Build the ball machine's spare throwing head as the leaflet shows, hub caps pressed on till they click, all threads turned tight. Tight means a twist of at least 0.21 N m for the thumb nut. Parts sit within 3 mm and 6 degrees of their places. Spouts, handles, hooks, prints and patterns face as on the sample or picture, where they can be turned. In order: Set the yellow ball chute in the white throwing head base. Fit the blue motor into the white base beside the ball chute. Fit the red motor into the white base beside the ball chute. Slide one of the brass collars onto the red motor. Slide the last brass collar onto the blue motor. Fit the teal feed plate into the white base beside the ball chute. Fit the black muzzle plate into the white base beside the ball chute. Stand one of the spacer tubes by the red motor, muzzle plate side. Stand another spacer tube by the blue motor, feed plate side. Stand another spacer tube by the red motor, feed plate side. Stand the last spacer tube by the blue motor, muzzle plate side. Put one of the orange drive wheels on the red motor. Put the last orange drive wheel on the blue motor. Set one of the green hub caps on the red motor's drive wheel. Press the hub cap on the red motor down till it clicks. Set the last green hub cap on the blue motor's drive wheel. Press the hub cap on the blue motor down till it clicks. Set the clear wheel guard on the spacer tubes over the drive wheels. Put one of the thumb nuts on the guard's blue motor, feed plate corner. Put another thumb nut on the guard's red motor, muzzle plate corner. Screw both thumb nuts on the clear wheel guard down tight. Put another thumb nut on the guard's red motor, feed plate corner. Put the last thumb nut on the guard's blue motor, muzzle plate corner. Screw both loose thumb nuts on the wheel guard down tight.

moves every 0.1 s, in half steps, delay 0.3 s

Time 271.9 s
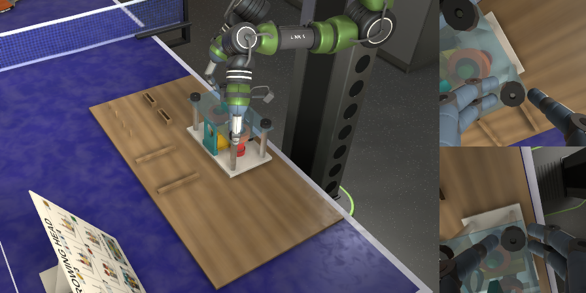C542 R506693529501600501589499545034t500474645i512525646m488525646e528637622 L512693474500600501504501400035t500527645i512475646m488475646e594637517

R500498500496486502500t500504500i500495500m500496500 L503498500500486497500t500496500i500504500m500504500
R500500503499546502500t500505498i500496499m500496499 L502498501501548498500t500496499i500503499m500503499
R500500503500596500500t500512496i500491497m500491497 L500498500500598500500t500498500i500502500m500502500
R500498503500624500500t500515494i500490496m500489496 L502500501500626500500t500493498i500506499m500506499
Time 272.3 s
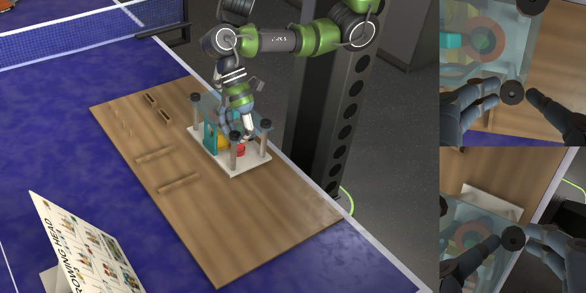C542 R506692529500600501545499589027t500478645i512522646m488522646e531635629 L511692474499600500564500423029t500524645i512478646m488478646e583638513

R499498502499638502500i500492497m500491497 L500498500499638502500t500485494i500512496m500511496
R499498502499644502500i500492498 L500498500499644502500t500480492i500515495m500515495
R500498503500644503500t500514495 L500498503499644502500t500484494i500512496m500512496
R500496503500642503500t500514495m500491497 L500496503499642502500
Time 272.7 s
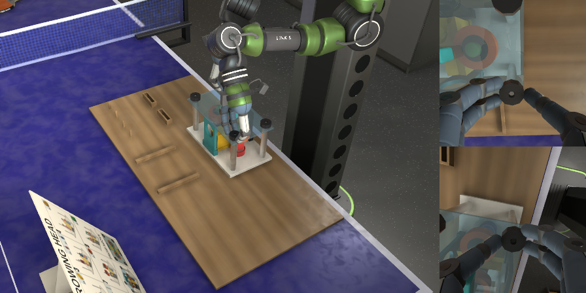C542 R506693529501600501572499569021t500480645i512518645m488518646e529636626 L511692474500600501532501405023t500521645i512480646m488481646e589638515

R500496503502624504500t500508498i500495499m500495499 L500496503497624503500t500492497i500506498m500506498
R500496503502592504500t500501500i500499500m500499500 L499496502497590503500t500499500i500501500m500501500
R502496501502536501500t500498500i500501500m500501500 L502496501497536503500t500501500i500498500m500498500
R502498501500470500500t500497500i500502500m500502500 L502498501499470502500t500502500i500497500m500497500
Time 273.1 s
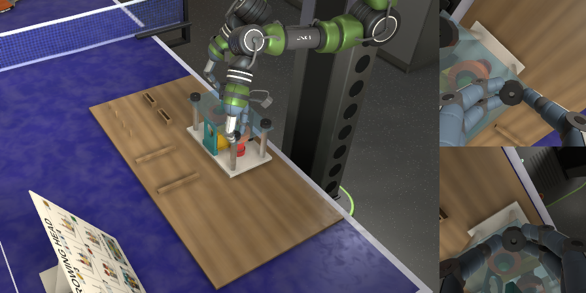C542 R506693529501600499600499500021t500480644i512518646m488519646e527637616 L511693474501600501457502410020t500519644i512482646m488482646e599636519

R502500501501414498500t500497499i500503499m500503499 L502498501500414500500t500503500i500497500m500497500
R502500501500380500500t500498500 L502498501500378500500
R500498500500364500500i500503500m500503500 L502498501499362502500m500498500
R500498500499358502500t500498501i500503501 L501498498496356502500
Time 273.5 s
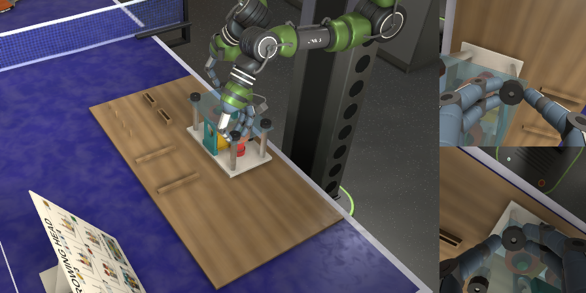C542 R506692529500600500595500469026t500478645i512520646m488520646e527638610 L511692474501600500431500427025t500522645i512480646m488480646e602636521

R500498500499358502500m500502501 L501498498497354500500i500498500m500498500
R502498501497360503500 L500498500497356500500
R501498498496372502500t500504500i500496500m500496500 L500496500498368499500t500497501i500503501m500504501
R498496499496404502500i500495500m500496500 L502496501498402499500m500504501
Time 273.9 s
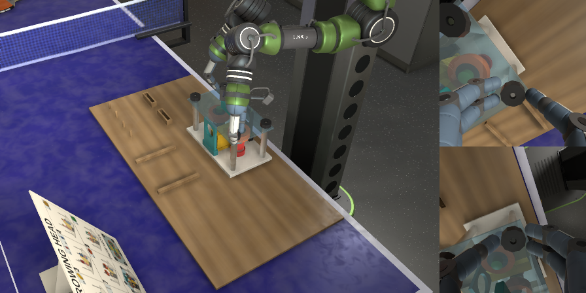C542 R506693529501600501597499526030t500476645i512523646m488523646e528637621 L512693474500600501482501402029t500524645i512478646m488478646e595637517

R498496499496452502500t500504500m500496500 L503496500498450499500t500499500i500501500m500501500
R500498500499516502500t500504499i500498500 L503498500500516500500t500492497i500506498m500505498
R503498503500572500500t500511496i500493497m500493498 L502500501500572500500t500498500i500502500m500501500
R502500501500612500500t500517492i500487495m500487495 L502500501501614498500t500497499i500503499m500503499
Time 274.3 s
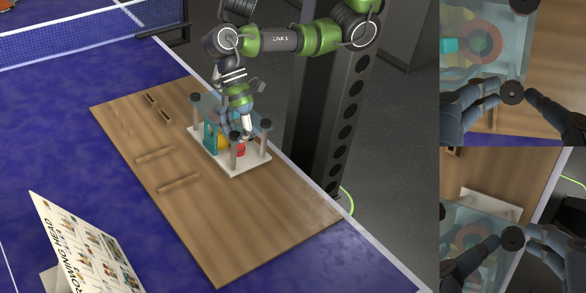C542 R506693529500600501549499587027t500477645i512521646m488522646e531635628 L511692474499600500560500420027t500522646i512479647m488479647e584638514

R500498503499632502500t500515494i500490496m500489496 L502498501500634500500t500492498i500507498m500506499
R500498503499642502500t500516494i500489497m500489497 L502498501500642500500t500487495i500511496m500510497
R500496503499644504500t500517494i500488497m500489497 L502498501499644502500t500488496i500509497m500508498
R502496501500644503500t500518493i500488496m500488496 L500498503499644502500t500489497
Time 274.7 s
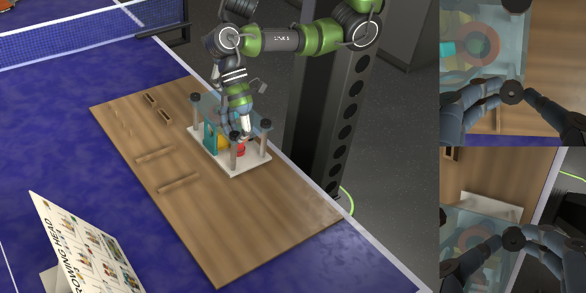C542 R506693529501600501566499575021t500480644i512518645m488519646e529636627 L511692474500600500541500409024t500521645i512480647m488480646e587638514

R502496501500638503500t500514495i500490497m500490497 L500498503497638503500t500492497i500506498m500505498
R502496501500610503500t500505499i500496499m500496499 L499498502497610503500t500497499i500502499m500502499
R502496501500570503500t500499500i500501500m500501500 L500498500496568505500t500500499i500499500m500499500
R502498501502504501500t500498500i500502500m500502500 L502498501497502503500t500501500i500498500m500498500
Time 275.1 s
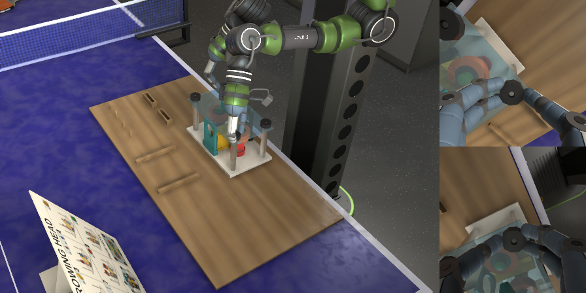C542 R506693529501600500598499519021t500480644i512518646m488518646e527637617 L511693474501600501476502403021t500520645i512481646m488482646e598637518

R500498500502442501500t500497500i500503500m500503500 L502498501499440502500t500503500i500497500m500497500
R500498500502394501500 L503498500500392500500t500504500i500496500m500496500
R500498500500370500500 L503498500500368500500i500497500
R502498501500360500500i500503500m500502500 L501498498499358502500
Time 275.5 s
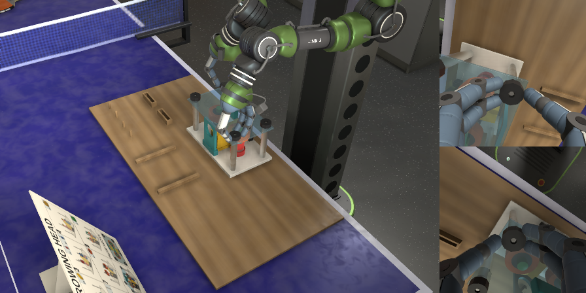C542 R506692529500600499594500465025t500478645i512520646m488520646e527638610 L511692474500600500429500430025t500522645i512480646m488480646e602636522

R502498501499358502500t500499500i500503500m500503500 L500496500497354500500i500499500m500498500
R502498501499358502500t500498500 L500496500497354500500i500499500
R500498500496362502500t500500501i500499501m500499501 L500496500498358499500t500500501i500501500m500501500
R498498499496388502500t500503501i500496501m500496501 L502498501498384499500t500497500i500504500m500504500
